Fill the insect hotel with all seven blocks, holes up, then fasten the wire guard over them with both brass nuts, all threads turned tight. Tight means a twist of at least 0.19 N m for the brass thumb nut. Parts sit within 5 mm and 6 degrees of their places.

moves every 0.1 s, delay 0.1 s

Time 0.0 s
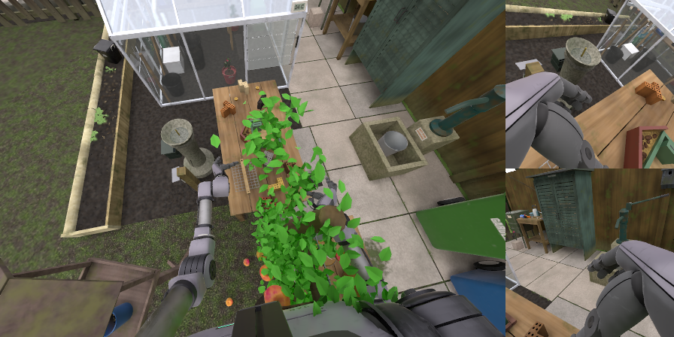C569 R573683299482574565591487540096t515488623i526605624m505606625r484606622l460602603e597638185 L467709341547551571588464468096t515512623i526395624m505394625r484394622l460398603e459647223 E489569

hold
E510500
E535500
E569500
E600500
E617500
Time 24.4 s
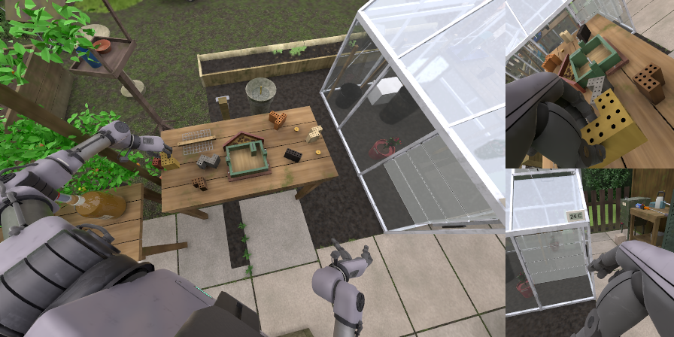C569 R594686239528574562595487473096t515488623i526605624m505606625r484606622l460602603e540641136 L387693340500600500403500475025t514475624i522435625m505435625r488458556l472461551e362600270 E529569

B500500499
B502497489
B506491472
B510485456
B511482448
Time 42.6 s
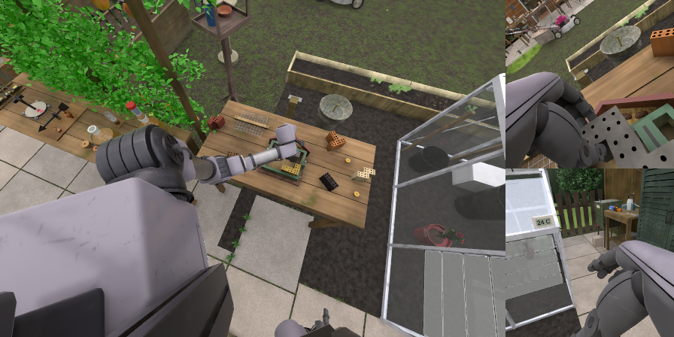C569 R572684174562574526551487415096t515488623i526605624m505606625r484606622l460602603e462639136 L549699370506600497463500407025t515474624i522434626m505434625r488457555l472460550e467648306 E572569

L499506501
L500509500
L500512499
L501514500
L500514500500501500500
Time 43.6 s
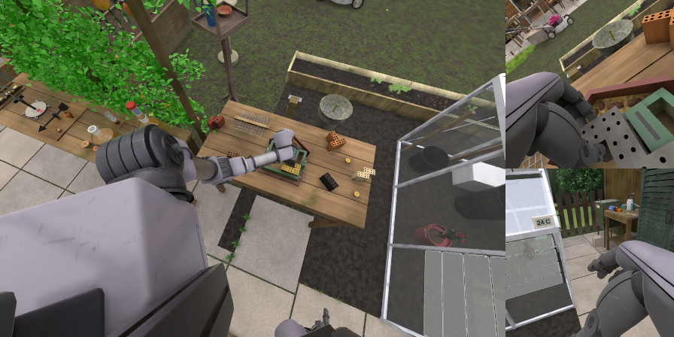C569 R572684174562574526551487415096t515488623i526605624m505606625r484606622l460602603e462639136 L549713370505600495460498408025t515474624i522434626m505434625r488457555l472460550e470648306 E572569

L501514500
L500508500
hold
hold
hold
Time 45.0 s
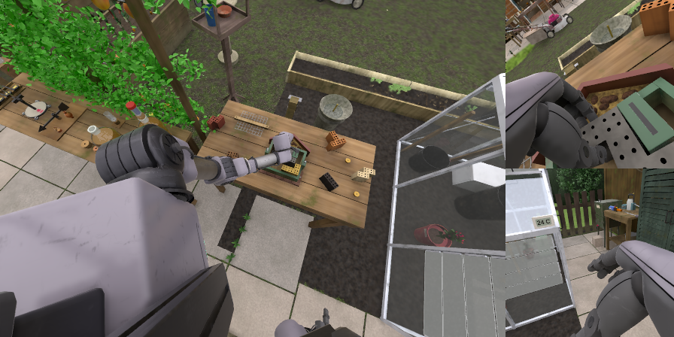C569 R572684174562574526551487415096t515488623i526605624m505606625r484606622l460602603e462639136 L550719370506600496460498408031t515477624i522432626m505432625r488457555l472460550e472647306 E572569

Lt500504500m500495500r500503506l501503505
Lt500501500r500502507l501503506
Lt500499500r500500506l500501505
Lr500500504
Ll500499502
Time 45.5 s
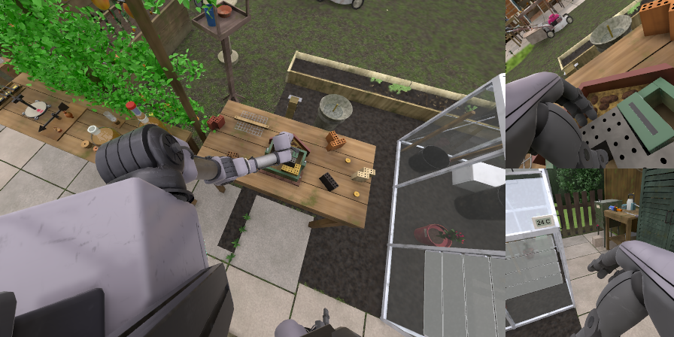C569 R572684174562574526551487415096t515488623i526605624m505606625r484606622l460602603e462639136 L550719370506600495460498408040t515481624i523426626m505426625r489460564l473463558e472647306 E572569

Lr500500501
Ll500500501
L500494499
L500484499501500501500
L499473501502499502500
L496466502503498503500
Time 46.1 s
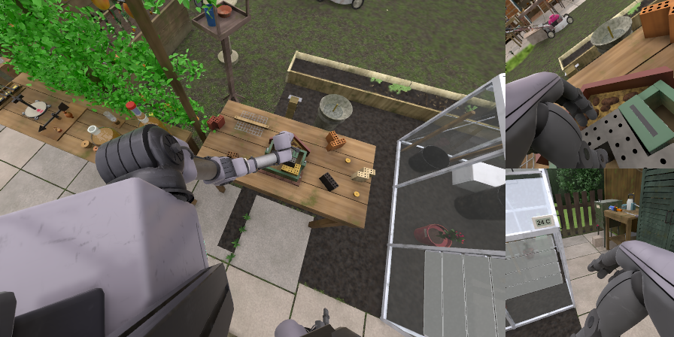C569 R572684174562574526551487415096t515488623i526605624m505606625r484606622l460602603e462639136 L549714370505600497460499408040t515481624i523426626m505426625r489460566l473463559e470648305 E572569

L488467506505496503500t500503500i500496499m500497500
L477477510506492502500t500507500i501493499m500493500
L465488514506488499500t500510500i501490500m500490500
L457495518507485497500t500511500i501490500m500489500
L454500520508483496500t500511500i501489500m500489500
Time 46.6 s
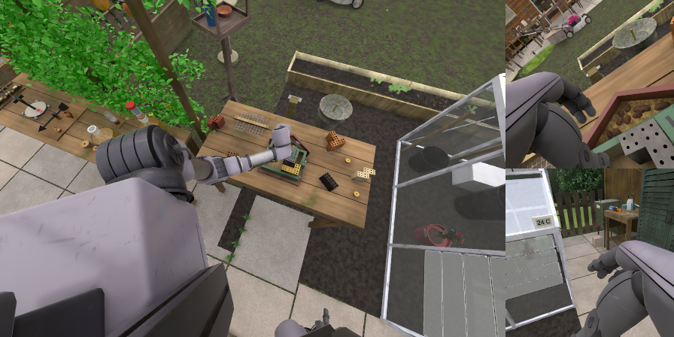C569 R572684174562574526551487415096t515488623i526605624m505606625r484606622l460602603e462639136 L538702376503600507474507404056t515489624i524417625m505417625r489460566l473463559e457649307 E572569

L455502520507483496500t500508500i501492500m500492500
L453502521507483495500
L452501521507484494500
L453501520507484494500
L453501520507484494500
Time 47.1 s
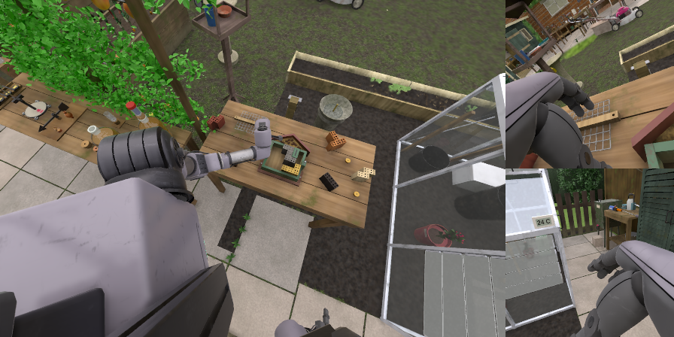C569 R572684174562574526551487415096t515488623i526605624m505606625r484606622l460602603e462639136 L513702387508597521505521402075t514498624i525408625m505408625r489460566l473463559e439646312 E572569

L454502521505483494500
L454502521502484494500
L454503522499484495500
L453504523495484497500
L454504523493484498500
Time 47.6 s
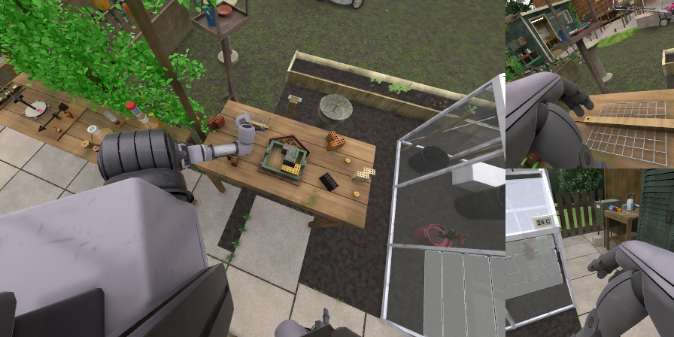C569 R572684174562574526551487415096t515488623i526605624m505606625r484606622l460602603e462639136 L491703397511595528533524409076t514498624i525408625m505408625r489460566l473463559e428640318 E572569

L456504522491484499500
L454505522491483500500
L454504523491483501500
L455504523491484501500
L455504523491484501500
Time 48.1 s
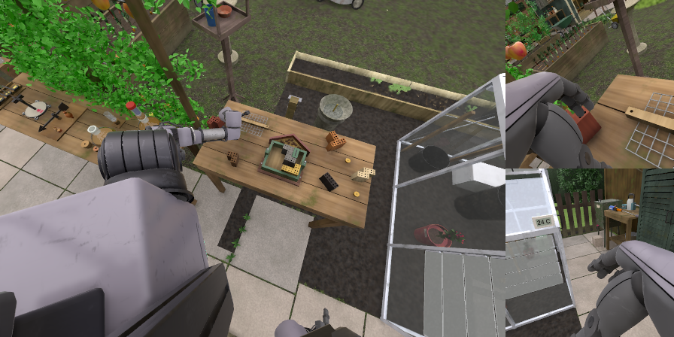C569 R572684174562574526551487415096t515488623i526605624m505606625r484606622l460602603e462639136 L467706409506598516559510420076t514498624i525408625m505408625r489460566l473463559e421629331 E572569

L455506522491483502500
L457507521492484502500
L465510518494487502500
L475512513496491502500
L486511506497494502500
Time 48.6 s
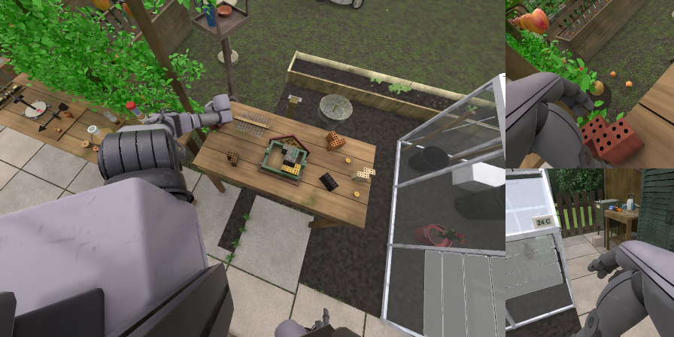C569 R572684174562574526551487415096t515488623i526605624m505606625r484606622l460602603e462639136 L443710421501600502580500440076t514498624i525408625m505408625r489460566l473463559e429625339 E572569

L494506502
hold
hold
hold
L501506500
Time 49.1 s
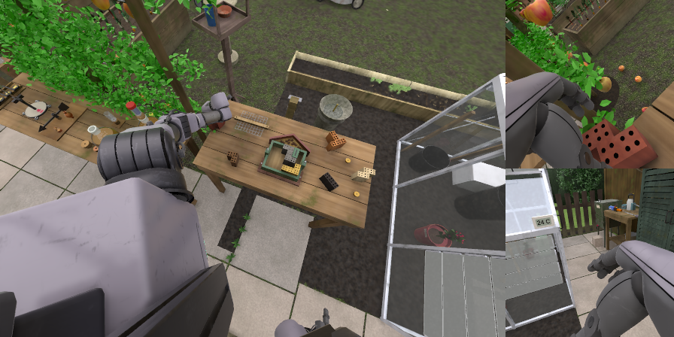C569 R572684174562574526551487415096t515488623i526605624m505606625r484606622l460602603e462639136 L440712421500600500582500443076t514498624i525408625m505408625r489460566l473463559e432626339 E572569

L501513500
L501517499
L501516499
L500514501
L500511500
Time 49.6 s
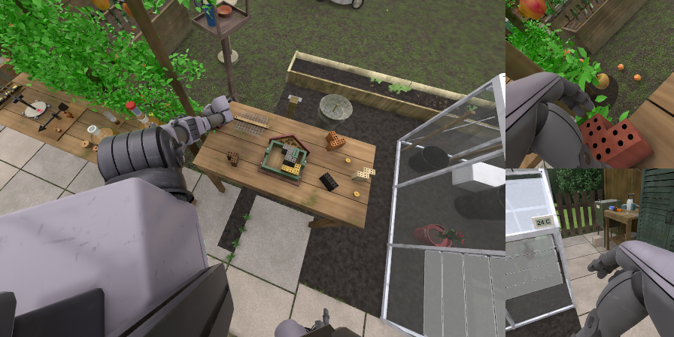C569 R572684174562574526551487415096t515488623i526605624m505606625r484606622l460602603e462639136 L440719421500600500582500443076t514498624i525408625m505408625r489460566l473463559e443630338 E572569

L500506500
hold
hold
L500500500t501498500i500502500m500502500
Lt501495500i500505500m500505500
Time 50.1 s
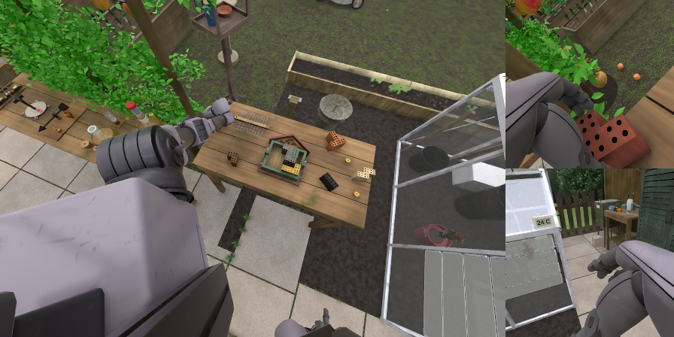C569 R572684174562574526551487415096t515488623i526605624m505606625r484606622l460602603e462639136 L440721421500600500582500443075t514498624i525408625m505408625r489460566l473463559e446631338 E572569

Lt500495500i499505500m500505500
Lt500495500i500505500m500505500
Lt500495500i500505500m500505500
Lt500495500i500505500m500505500
Lt500501500i500505500m500505500
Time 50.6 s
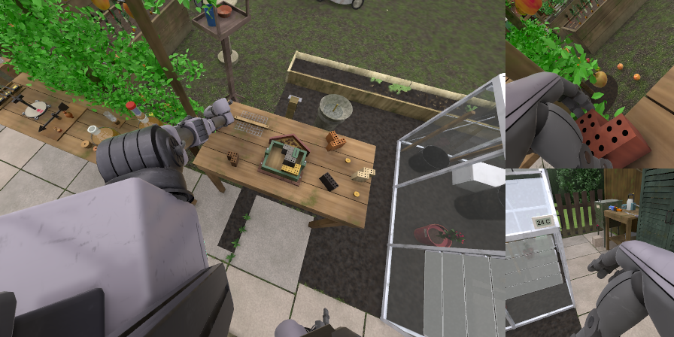C569 R572684174562574526551487415096t515488623i526605624m505606625r484606622l460602603e462639136 L440722421500600500582500443061t515492624i524415625m505415625r489460566l473463559e446631338 E572569

Lt500494500i500503500m500502500
Lt501482499i500507500m500506499r500500498l500500498
Lt502470496i499511499m500510498r500500497
L500499500t502469495i499513499m500513497l500500497
L499492500t502470494i499516498m500515497r500500497
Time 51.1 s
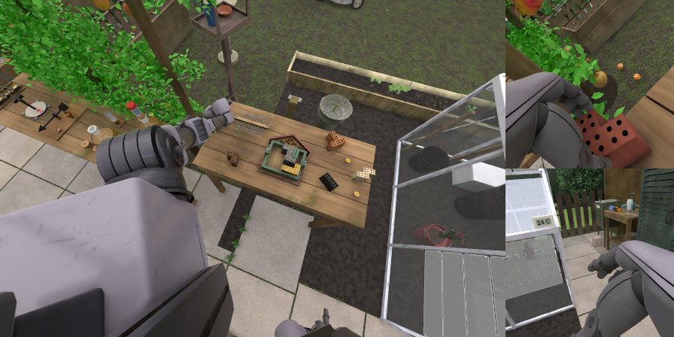C569 R572684174562574526551487415096t515488623i526605624m505606625r484606622l460602603e462639136 L440722421500600500582500443058t515490624i524417625m505417625r489460564l473462558e446631338 E572569

L499483501r500500497l500500498
L499471501l500500498
L500461501500500499500r500500497l500500498
L500454501
L500452501t503470495r500499497l500499498
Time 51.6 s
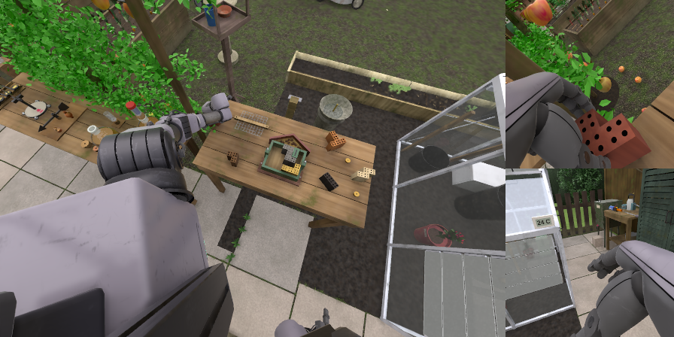C569 R572684174562574526551487415096t515488623i526605624m505606625r484606622l460602603e462639136 L440708422500600501582501443057t514489624i524417625m505417625r489460559l473462554e425620342 E572569

L501456500
L501466500
L501481499r500499499l500499498
L501492500499500500500
hold
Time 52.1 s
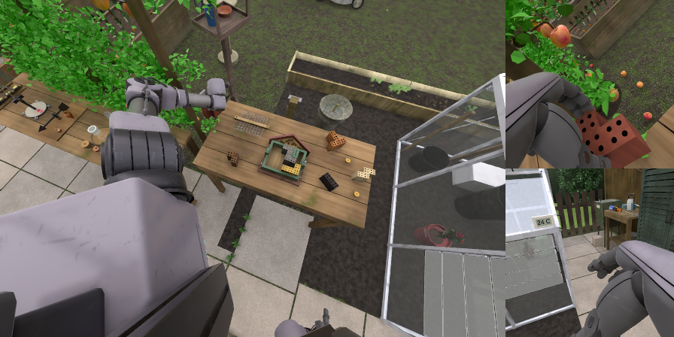C569 R572684174562574526551487415096t515488623i526605624m505606625r484606622l460602603e462639136 L440691421500600501582501443057t514489624i524417625m505417625r488459557l473461552e416601350 E572569

hold
hold
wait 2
L499500501
hold
hold
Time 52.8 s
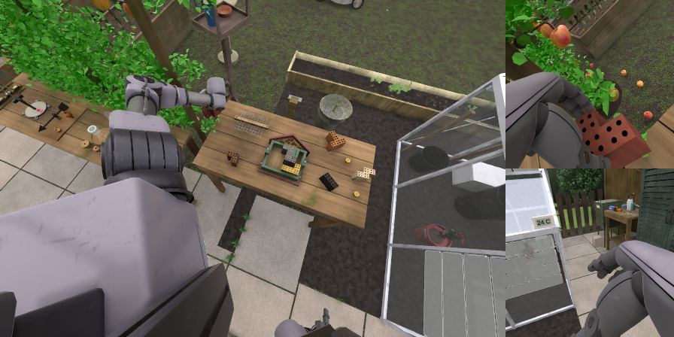C569 R572684174562574526551487415096t515488623i526605624m505606625r484606622l460602603e462639136 L440691422500600500582500443057t514489624i524417625m505417625r488458556l472461551e416601351 E572569

Lt504470494r500499499l500499500
hold
L506499496500502500500
L518499490500507500500
L530500484500512500500
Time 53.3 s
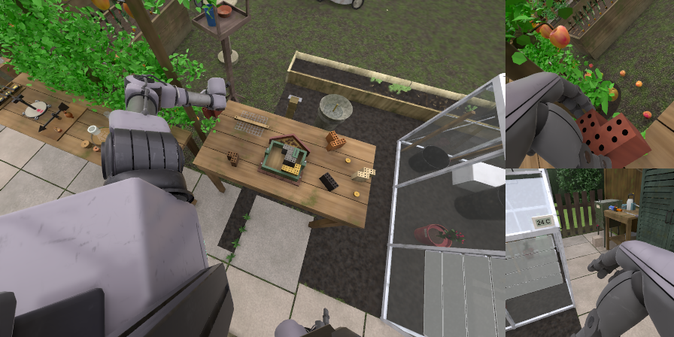C569 R572684174562574526551487415096t515488623i526605624m505606625r484606622l460602603e462639136 L443691420500600500580500440057t515489624i524417625m505417625r488457556l472460551e416600351 E572569

L540501480500516500500
L545500477500518500500
L547500476500518500500
L546500476500518500500
L547500475500519499500
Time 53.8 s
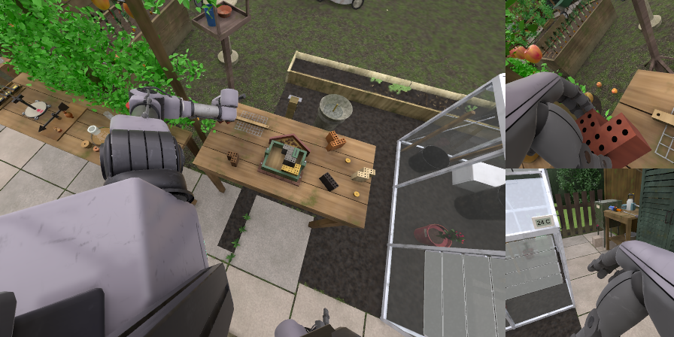C569 R572684174562574526551487415096t515488623i526605624m505606625r484606622l460602603e462639136 L466691408499600500557501418057t515489624i524417625m505417625r488457556l472460551e417611345 E572569

L547500475500519499500
L546500476500518500500
L547501475500518500500
L548501475500519500500
L546500476500519499500
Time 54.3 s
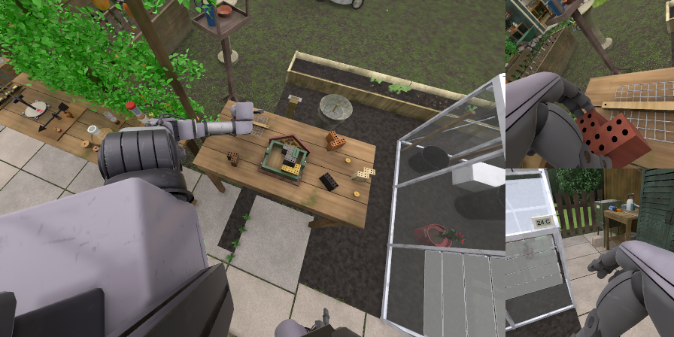C569 R572684174562574526551487415096t515488623i526605624m505606625r484606622l460602603e462639136 L491691395499600501526501404057t515489624i524417625m505417625r488457556l472460551e425629332 E572569

L547500476499519499500
L546500476500518500500
L547500475500518500500
L547500475500518499500
L545500476500518499500
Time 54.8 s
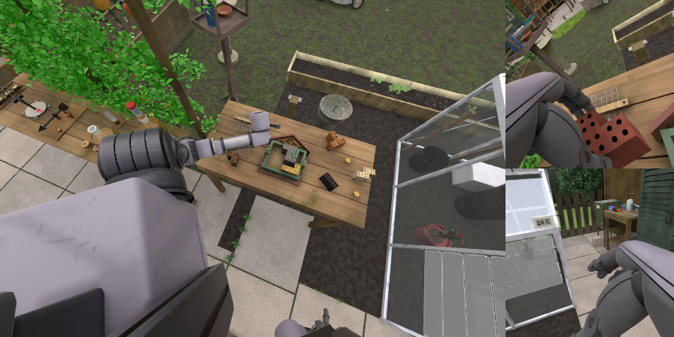C569 R572684174563574526551486415096t515488623i526605624m505606625r484606622l460602603e462639136 L513691383499600500496500400057t516489624i524417625m505417625r488457556l472460551e437641322 E572569

L546500476500519500500
L546501476500518500500
L540504479500516500500
L530511484500512500500
L519516490500508499500
